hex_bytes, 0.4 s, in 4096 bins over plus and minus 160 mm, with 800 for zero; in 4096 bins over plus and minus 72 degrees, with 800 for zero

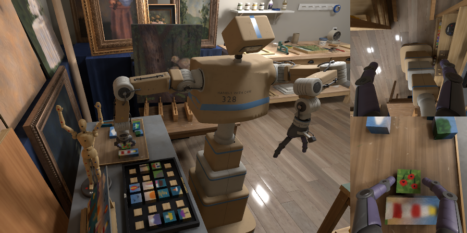R -293 867 1115, -10 85 52, 98 0 19, 56, tips 0 -37 146, 0 36 147. L 520 625 771, 0 100 0, -97 0 -25, 126, tips 0 75 146, 0 -74 147. Base. Camera 1648, 1 50 86, 100 -2 0

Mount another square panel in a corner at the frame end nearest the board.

7C980585B8008008008CA800800800800800800800800800800800800000800800800800800800800800800
